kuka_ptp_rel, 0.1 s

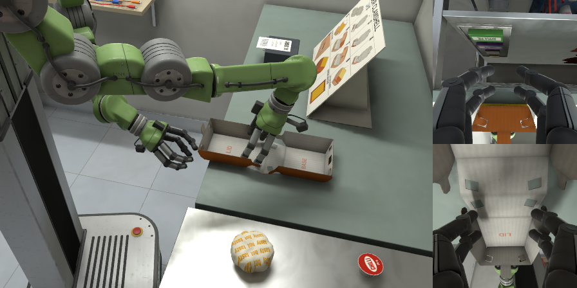R joints -12 20 48 18 144 127 -104, 526 -60 883, -29 9 -95, -30 -95 0, 80, tips 19 -48 146, 18 48 147, -18 48 147, -18 -48 146. L joints -65 -44 32 80 -56 -50 15, 351 -4 797, 82 -26 -50, 30 95 0, 32, tips 18 24 146, 18 -24 146, -18 -23 146, -18 23 146. Torso joints 779. Base. Camera 342 -836 1616, 8 73 -68, 100 -8 3

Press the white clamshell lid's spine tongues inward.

R: PTP_REL {A1 0.04, A2 -0.10, A3 -0.19, A4 0.21, A5 0.19, A6 -0.11, A7 0.55}
R: GRIP(101.1)
R: SET_thumb({thumb_x 0.0, thumb_y -1.1, thumb_z 0.0})
R: SET_index({index_x 0.0, index_y 0.9, index_z 0.1})
R: SET_middle({middle_x 0.0, middle_y 1.1, middle_z 0.1})
R: SET_ring({ring_x 0.0, ring_y -1.2, ring_z 0.1})
L: GRIP(32.4)
